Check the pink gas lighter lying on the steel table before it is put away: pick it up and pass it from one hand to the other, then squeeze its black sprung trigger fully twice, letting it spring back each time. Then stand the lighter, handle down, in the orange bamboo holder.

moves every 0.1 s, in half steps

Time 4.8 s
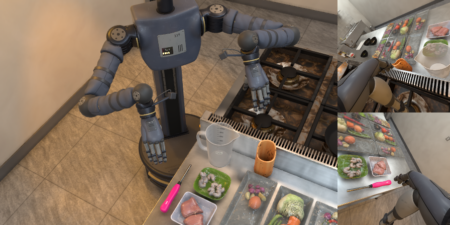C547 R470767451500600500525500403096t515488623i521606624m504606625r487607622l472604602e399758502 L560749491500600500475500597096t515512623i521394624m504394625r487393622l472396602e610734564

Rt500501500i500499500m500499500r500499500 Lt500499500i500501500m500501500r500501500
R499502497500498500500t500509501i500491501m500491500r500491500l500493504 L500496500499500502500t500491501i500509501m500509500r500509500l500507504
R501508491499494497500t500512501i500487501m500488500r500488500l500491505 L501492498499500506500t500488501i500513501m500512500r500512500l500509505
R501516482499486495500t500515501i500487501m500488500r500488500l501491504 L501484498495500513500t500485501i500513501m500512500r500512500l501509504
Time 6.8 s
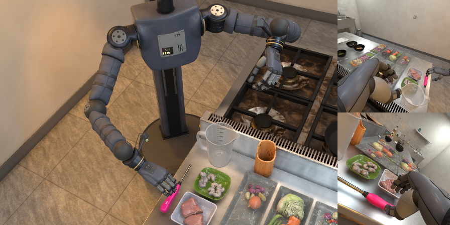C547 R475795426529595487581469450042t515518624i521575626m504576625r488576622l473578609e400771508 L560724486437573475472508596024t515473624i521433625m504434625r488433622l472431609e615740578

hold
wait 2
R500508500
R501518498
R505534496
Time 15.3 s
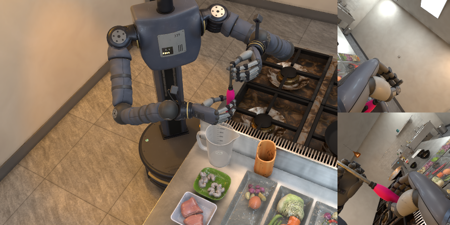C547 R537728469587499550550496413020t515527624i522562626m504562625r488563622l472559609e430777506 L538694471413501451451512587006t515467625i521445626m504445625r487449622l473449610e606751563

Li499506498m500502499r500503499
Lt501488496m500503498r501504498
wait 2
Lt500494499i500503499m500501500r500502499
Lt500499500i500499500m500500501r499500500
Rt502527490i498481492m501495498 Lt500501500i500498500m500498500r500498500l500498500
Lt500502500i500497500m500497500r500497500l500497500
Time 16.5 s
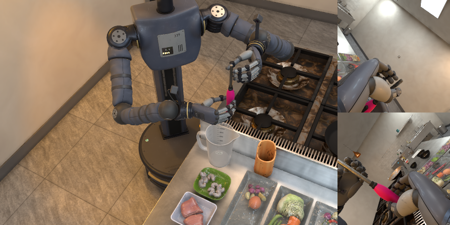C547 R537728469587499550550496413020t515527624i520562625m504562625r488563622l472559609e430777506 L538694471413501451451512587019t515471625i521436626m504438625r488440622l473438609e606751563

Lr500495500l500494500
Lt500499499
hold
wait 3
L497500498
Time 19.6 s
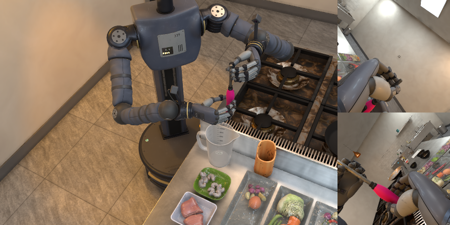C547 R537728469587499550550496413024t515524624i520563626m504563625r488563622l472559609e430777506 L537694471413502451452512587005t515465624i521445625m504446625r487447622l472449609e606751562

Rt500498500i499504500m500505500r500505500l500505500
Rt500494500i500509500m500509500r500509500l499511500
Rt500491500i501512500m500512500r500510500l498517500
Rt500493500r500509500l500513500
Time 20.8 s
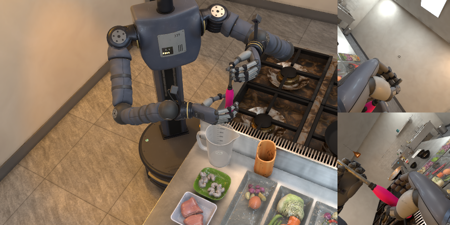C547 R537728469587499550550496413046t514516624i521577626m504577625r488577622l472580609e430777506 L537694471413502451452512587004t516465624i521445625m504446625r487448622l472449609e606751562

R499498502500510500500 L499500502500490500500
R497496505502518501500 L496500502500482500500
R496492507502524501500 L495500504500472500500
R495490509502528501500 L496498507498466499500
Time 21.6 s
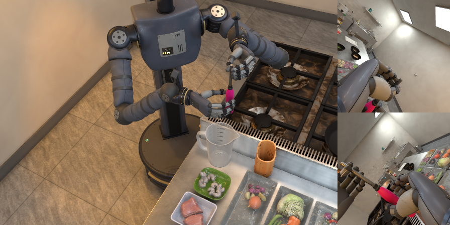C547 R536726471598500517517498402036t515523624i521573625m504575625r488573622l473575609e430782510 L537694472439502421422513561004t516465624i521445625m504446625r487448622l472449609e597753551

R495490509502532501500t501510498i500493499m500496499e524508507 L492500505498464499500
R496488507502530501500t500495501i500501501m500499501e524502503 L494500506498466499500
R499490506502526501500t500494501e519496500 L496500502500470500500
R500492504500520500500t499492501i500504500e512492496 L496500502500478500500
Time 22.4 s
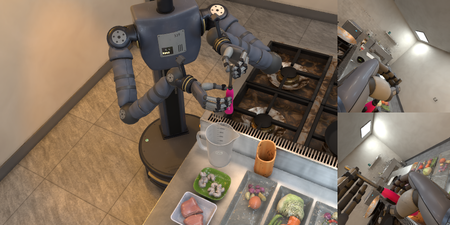C547 R535723472599500489489500401037t515521624i521573626m504573626r488573622l473575609e436782510 L537694472467501406406514533004t516465624i521445625m504446625r487448622l472449609e588750541

hold
Rt500504500i500494500m500495500r500496500l500497500
Rt500505500m500494500r500495500l500496500
Rt500505500i500493500m500494500r500495500l500496500
Rt500504500i500493500m500494500r500495500l500496500
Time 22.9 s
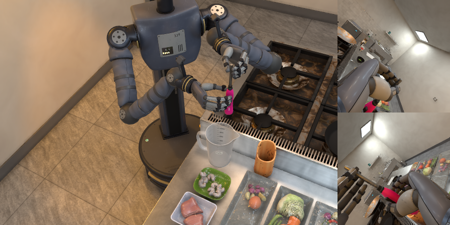C547 R535723472599500489489500401026t515525625i521566626m504567626r488567622l473571609e436782510 L537694472467501406406514533004t516465624i521445625m504446625r487448622l472449609e588750541

Rt500501500i500493500m500494500r500495500l500495500
Rt500506499i500496499m500498499r500492500l500492500
Rt501520494i500491496m500496497l500492500
Rt503533488i499486494m500494496r500496499
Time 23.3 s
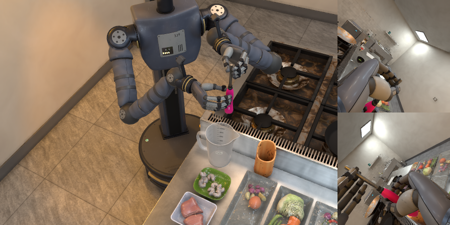C547 R535723472599500489489500401022t515526624i521562625m504564625r487562622l473563609e436782510 L537694472467501406407514533004t516465624i521444625m504446625r487448622l472449609e588750541

Rt503535486i499484494m500493497r501494498
Ri499483494m500492498r501493497l500499500
Rt503530488l500499500 L499498502
hold
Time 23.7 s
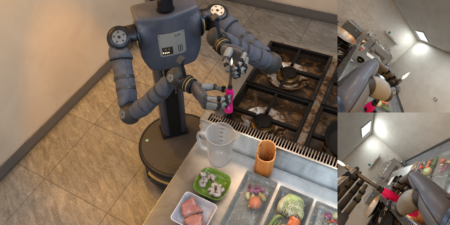C547 R535723472599500489489500401016t515530624i521561625m504562625r488562622l473560609e436782510 L537694472467501406406514533004t516465624i521444625m504446625r487448622l472449609e588750541

Rr500494498
Rt502523492i500488496m501495498r500496499
Rt501508498i500496499m500498499r500499500
Rt500499500i500501500m500501500r500501500l500501500
Rt500498500i499502500m500502500r500502500l500503500
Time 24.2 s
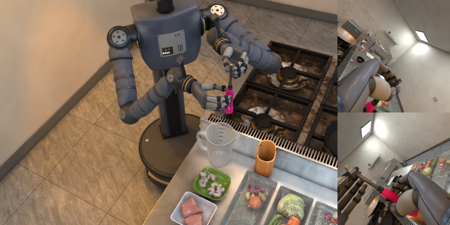C547 R535723472599500489489500401024t515525625i521563626m504564625r487563622l473560609e436782510 L537694472467501406407514533004t516465624i521444625m504446625r487448622l472449609e588750541

Rt500500499i500503500m500503500r501503499l500504500
Rt500500499i500503500m500503500r501503499l500505500
Rt500498500i500506500m500506500r500506499l500511500
Rm500504500r500506500l500509500 L500500500
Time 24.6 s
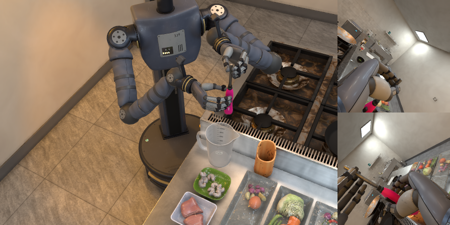C547 R535723472599500489489500401030t515523624i521568626m504569625r488569621l472570610e436782510 L537694472467501406407514533004t516465624i521444625m504446625r487448622l472449609e588750541

Ri500503500r500504500
Rt500501500r500501500
Rt500501500
hold
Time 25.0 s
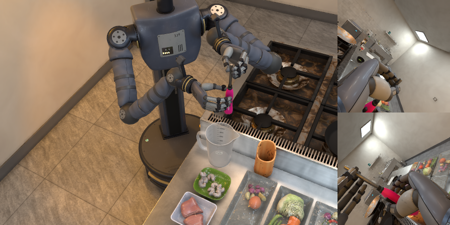C547 R535723472599500489489500401032t515523624i521570626m504570625r488571621l473573609e436782510 L537694472467501406407514533004t516465624i521444625m504446625r487448622l472449609e588750541

hold
Rt500505500i500494500m500495500r500495500l500496500
hold
Rt500505500i500494500m500495500r500496500l500495500
Rt500501500i500499500m500499500r500495500l500494500
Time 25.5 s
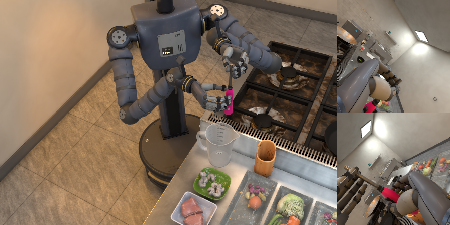C547 R535723472599500489489500401025t515526625i521565626m504566626r488567621l472568609e436782510 L537694472467501406406514533004t516465624i521444625m504446625r487448622l472449609e588750541

Rt501513497i500493498m500497499r500493500l500494500
Rt502526491i500487495m500494497r500494499
Rt504535486i500483494m500492497
Rt503531487r500495498
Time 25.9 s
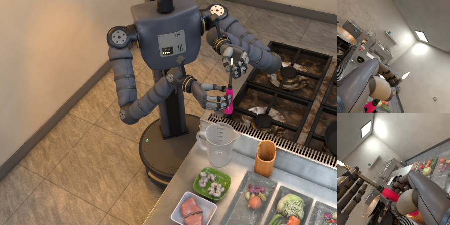C547 R535723472599500489489500401017t515531623i521562625m504564624r487563622l472563609e436782510 L537694472467501406407514533004t516465624i521444625m504446625r487448622l472449609e588750541

Rt503529488i499483494m501492497l500498500
Rm501491497
hold
Rm500492497
hold
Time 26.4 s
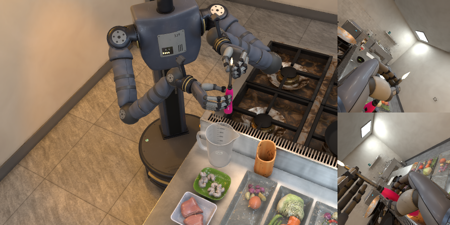C547 R535723472599500489489500401016t515531624i521562625m504563625r487563621l472561609e436782510 L537694472467501406406514533004t516465624i521444625m504446625r487448622l472449609e588750541

Rt501516495i499491497m500496498r500498499
Rt500501500i500500501m501500500r500500501
Rt500499500i500502500m500502500r500502500l500502500
Rt500499500i500502500m500502500r500503500l500503500
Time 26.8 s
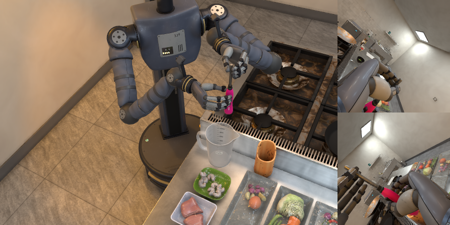C547 R535723472599500489489500401024t515526625i521564626m504565625r487565622l472561609e436782510 L537694472467501406406514533004t516465624i521444625m504446625r487448622l472449609e588750541

Rt500500499i500503499m500503500r500503499l500505500
Rt500495499i500507500m500507500r500505500l500512500
Rt500489500i500513500m500512500r500511500l501513500
Rt500491500i500509500m500508500l500512500
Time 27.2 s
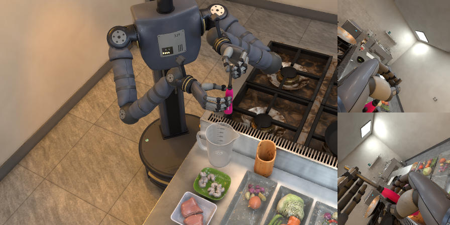C547 R535723472599500489489500401037t515521624i521573626m504573625r487572622l472573610e436782510 L537694472467501406407514533004t516465624i521444625m504446625r487448622l472449609e588750541

hold
Rt500499500
R492500502e487496495 L501500498
R477500503e470494491 L504502498t499490497i500506498m500503498r500501500
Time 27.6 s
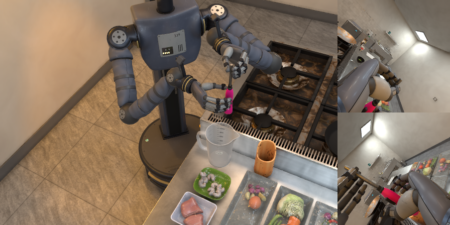C547 R535723472599500489489500401046t515516624i521577625m504577625r487578622l472579610e435782510 L537694472467501406407514533004t516465624i521444625m504446625r487448622l472449609e588750541

R457498505e455498494 L515510490500498500500
R436498506e441504502 L532522482500496500500
R425500509r501500500e430506507 L554536472500494500500e531522537
R427500510e429504509 L571546463500492500500e536526545
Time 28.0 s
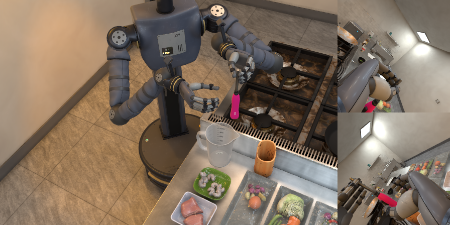C547 R522723473599500489489500401046t515516624i521577625m504577625r487578622l472579610e423782510 L544699468469501405406514530004t515465624i521444625m504446625r487448622l472449609e592753545

R439500508e438502510 L581554455501492498500e532530547
R453500505e453500509 L583554454500492500500e529528545
R470500503e469500505 L582552456500492500500e524522542
R487500502 L576550459500492500500e519518535
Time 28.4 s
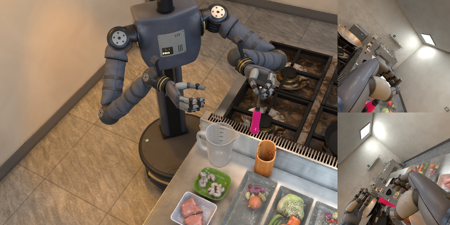C547 R511723474599500489489500401046t515516624i521577625m504577625r488578622l472579610e412782512 L562710458475501403404514525004t515465624i521445625m504446625r487448622l472449609e598759555

R497500501 L564540466
L544528477501496498500
L523516488
L508506495
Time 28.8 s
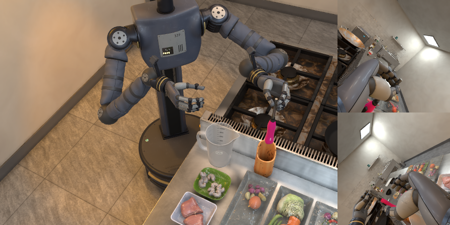C547 R511723475599500489489500401046t515516624i521577625m504577625r488578622l472579610e411782512 L572717452478502402404515522004t515465624i521445625m504446625r487448622l472449609e600761559

hold
Lt500490497m500503499r501502499
hold
hold
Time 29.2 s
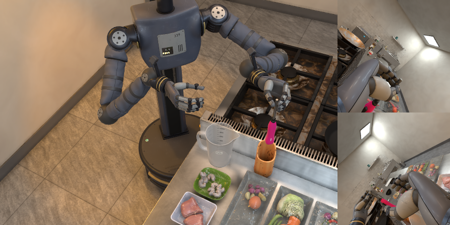C547 R511723475599500489489500401046t515516624i521577625m504577625r488578622l472579610e411782512 L572717452478502402404515522004t515465624i521445625m504446625r488448622l472449609e600761559

L499506502
L499516502501500503500
L500534500
L500550500502502501500
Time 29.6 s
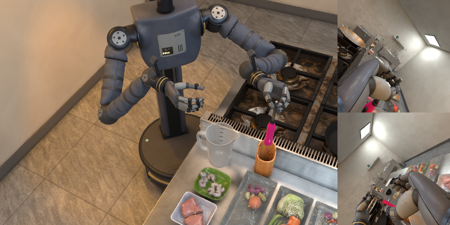C547 R511723475599500489489500401046t515516624i521577625m504577625r488578622l472579610e411782512 L572721452478502402403514522004t515465624i521445625m504446625r488448622l472449609e600763560

L500564500e502526524
L500570500e500528523
L500574500e497532524
L500574500e494532522
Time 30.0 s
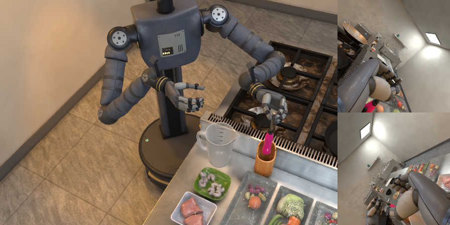C547 R511723475599500489489500401046t515516624i521577625m504577625r488578622l472579610e412782512 L572736452477503403404513523004t515465624i521445625m504446625r488448622l472449609e600770565

L500568500e488536521
L499566502e476550521
L499558502e470554519
L500548500e469548517
